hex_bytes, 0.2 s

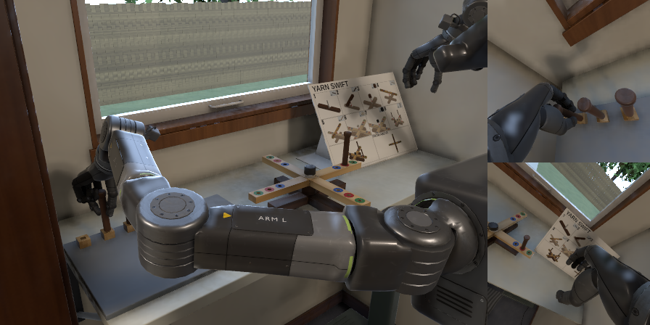R 477 223 1100, 0 100 1, -59 0 81, 58, tips 15 10 124, 21 83 125, 4 83 125, -12 83 122, -27 86 109. L -316 442 818, 0 100 0, 86 -1 -52, 9, tips 15 -33 125, 24 -55 126, 7 -59 126, -9 -41 61, -22 -40 55. Base. Camera 1406, 0 37 93, 100 1 0

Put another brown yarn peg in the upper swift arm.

8008008008008008006658008008008008008008008008008008008008008008008047FC729800800800FFF800800800800800800800800800800800800800800800800800800
